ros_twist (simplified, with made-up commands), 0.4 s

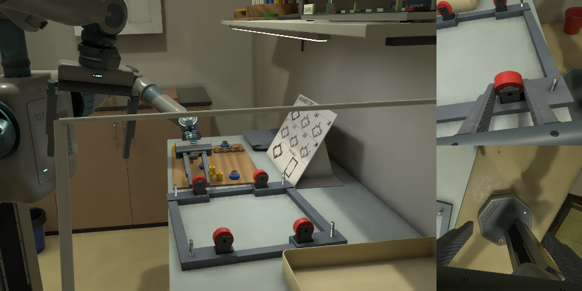R 334 -224 356, -21 0 -98, -85 -50 18, 128. L 421 350 60, 28 -74 -61, -94 -35 0, 49. Base. Camera 710 -953 594, -16 94 -29, 99 16 -3

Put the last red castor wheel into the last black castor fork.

right_twist: {linear: {x: 0.000, y: 0.000, z: 0.000}, angular: {x: 0.00, y: 0.00, z: 0.00}}
right_gripper: {position: 0.128}
left_twist: {linear: {x: -0.001, y: 0.001, z: -0.003}, angular: {x: 0.00, y: 0.00, z: 0.00}}
left_gripper: {position: 0.039}
cmd_vel: {linear: {x: 0.000, y: 0.000}, angular: {z: 0.000}}
